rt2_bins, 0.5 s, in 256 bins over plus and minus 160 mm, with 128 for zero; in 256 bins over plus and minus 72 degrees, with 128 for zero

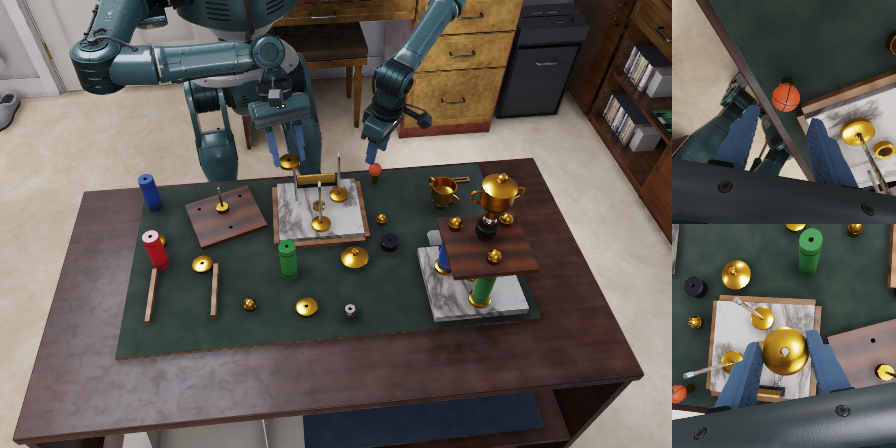R 484 -7 195, 48 1 -88, 6 -100 2, 41. L 430 209 104, -11 -8 -99, 64 -77 -1, 45. Base. Camera 1287 -169 925, -62 20 -76, 31 95 -1

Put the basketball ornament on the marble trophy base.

0 104 139 118 128 128 128 179 128 128 128 128 128 128 150 128 128 128
